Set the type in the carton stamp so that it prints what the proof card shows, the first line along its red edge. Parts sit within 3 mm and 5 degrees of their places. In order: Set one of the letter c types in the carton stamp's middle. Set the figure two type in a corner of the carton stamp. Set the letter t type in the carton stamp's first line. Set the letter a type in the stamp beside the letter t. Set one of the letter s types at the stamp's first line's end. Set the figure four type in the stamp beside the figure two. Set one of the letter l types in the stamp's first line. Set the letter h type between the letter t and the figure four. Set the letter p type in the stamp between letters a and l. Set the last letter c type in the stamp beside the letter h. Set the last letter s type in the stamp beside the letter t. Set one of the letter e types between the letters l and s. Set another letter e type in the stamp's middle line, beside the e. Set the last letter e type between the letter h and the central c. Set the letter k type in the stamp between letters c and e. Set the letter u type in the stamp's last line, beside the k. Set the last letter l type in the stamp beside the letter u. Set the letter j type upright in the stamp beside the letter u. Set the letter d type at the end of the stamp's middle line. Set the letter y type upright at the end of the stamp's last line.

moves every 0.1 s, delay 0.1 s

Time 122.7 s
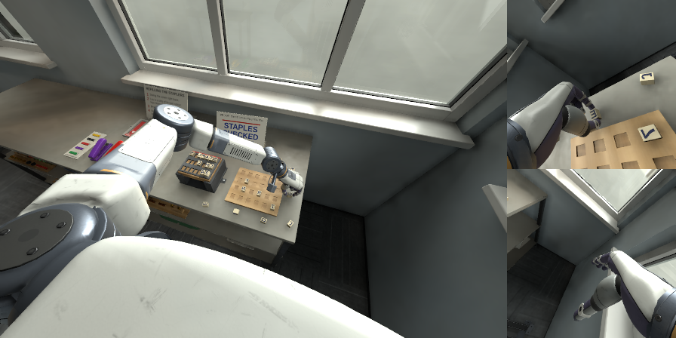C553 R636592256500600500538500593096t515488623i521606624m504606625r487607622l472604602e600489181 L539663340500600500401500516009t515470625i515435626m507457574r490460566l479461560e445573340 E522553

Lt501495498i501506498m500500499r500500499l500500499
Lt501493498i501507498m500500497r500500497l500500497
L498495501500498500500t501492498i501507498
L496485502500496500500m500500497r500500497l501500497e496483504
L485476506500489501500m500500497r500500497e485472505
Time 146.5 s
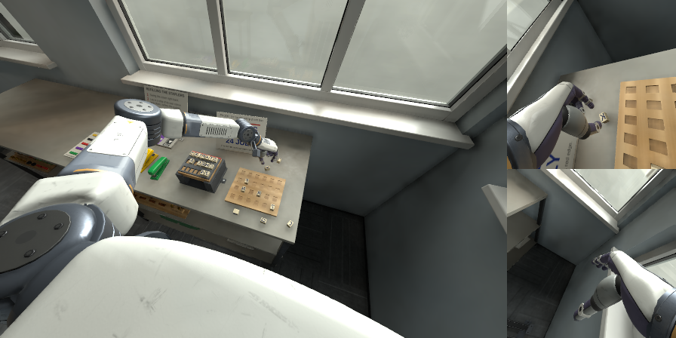C553 R636593256500600500538500593096t515488623i521606624m504606625r487607622l472604602e600489181 L516652377499600499404499471017t515476625i515430626m506457574r490460566l478461560e427568339 E522553

L499505500
L500500500500500500500
hold
L500500500
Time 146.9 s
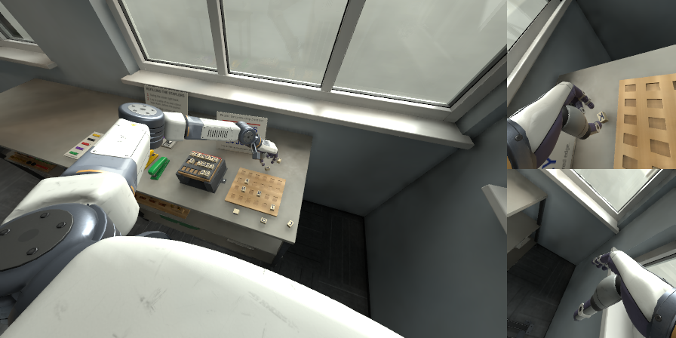C553 R636593256500600500538500593096t515488623i521606624m504606625r487607622l472604602e600489181 L516655377500600500404500472017t515476625i515430626m506457574r490460566l478461560e428570338 E522553

L499502500
L499511499
L500519499500499500500
L501521499
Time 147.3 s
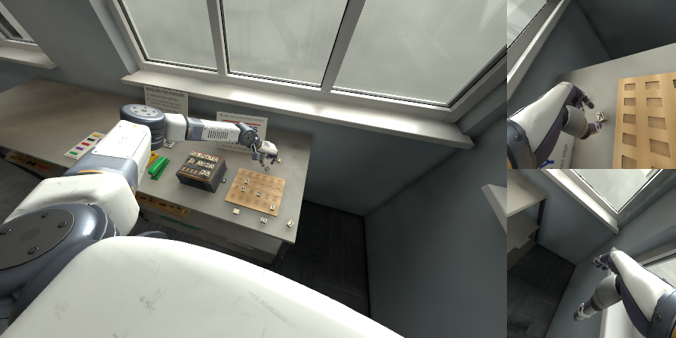C553 R636593257500600500538500593096t515488623i521606624m504606625r487607622l472604602e600489181 L516658377500600500404500472017t515476625i515430626m506457574r490460566l478461560e428571338 E522553

L501516501
L500508501
L500503500
hold
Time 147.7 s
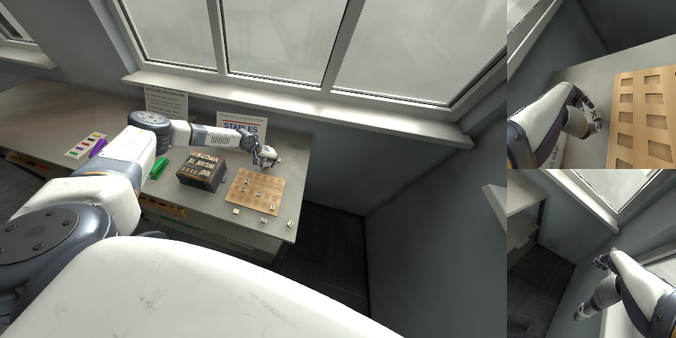C553 R636593256500600500538500593096t515488623i521606624m504606625r487607622l472604602e600489181 L516663377500600500404500472017t515476625i515430626m506457574r490460566l478461560e430575337 E522553

hold
Lt500493500i500506500
hold
Lt500494500i500506500
Lt500494500i500506500
Lt501496499i501504499
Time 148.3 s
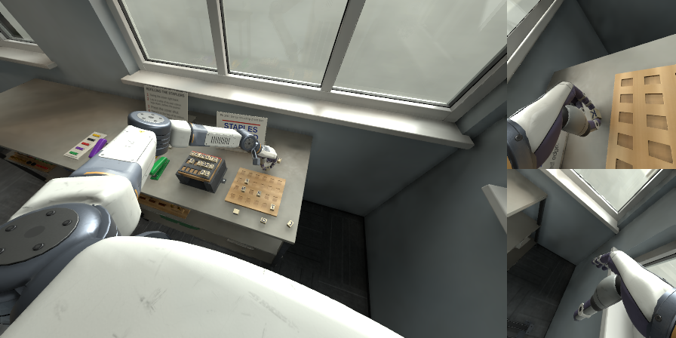C553 R636593256500600500538500593096t515488623i521606624m504606625r487607622l472604602e600489181 L516663377500600500404500471009t515470625i515435626m506457574r490460566l478461560e430576337 E522553

Lt501493498i501507498m500500498r500500497l501499498
L499499500m500500497e500495502
L495491500500499500500t500491498i501509498m500500497r500500497l501500497
L489482499500497500500m500500497r500500497l500500498
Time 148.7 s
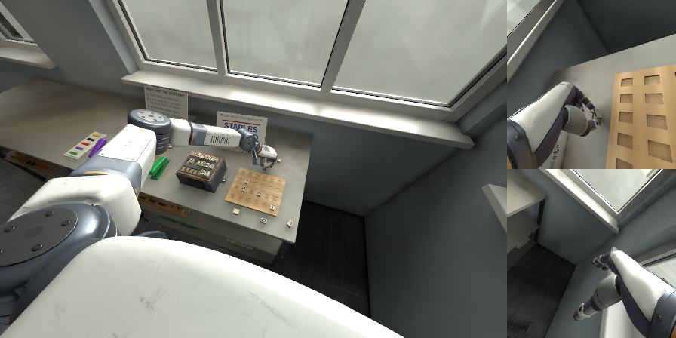C553 R636592256500600500538500593096t515488623i521606624m504606625r487607622l472604602e600488181 L516663377500600500404500471008t515469625i515436626m506457572r490460563l479460558e430574338 E522553

L473476497500493500500
L458474495500488500500m500500497r500499498l500500498
L446472495500484500500
L443472494499482500500t501491498m500499498r500499498l500499498
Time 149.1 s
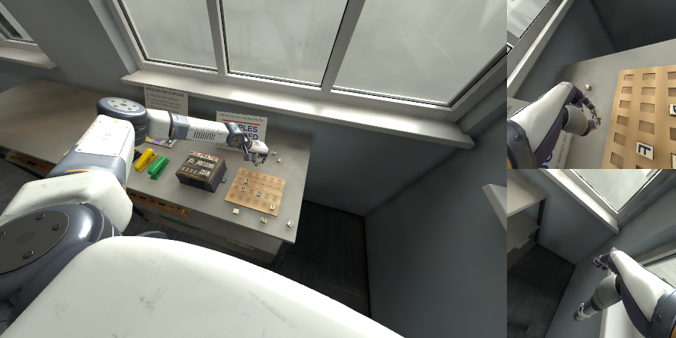C553 R636592256500600500538500593096t515488623i521606624m504606625r487607622l472604602e600489181 L503653376500600501409500460008t514469625i515437626m506457568r490459561l479460555e419566336 E522553

L441473494499479500500
L442474494499478500500
L442474494500477500500
L441474494500477500500
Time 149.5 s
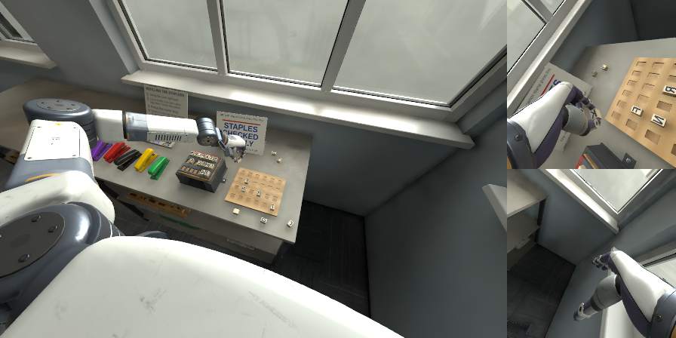C553 R636592256500600500538500593096t515488623i521606624m504606625r487607622l472604602e600489180 L479641373500600500424500435008t515469625i515437626m506456567r490459559l478459554e397559325 E522553

L441475494499478500500
L440477494499478501500
L440481494499480501500
L441487495500482500500
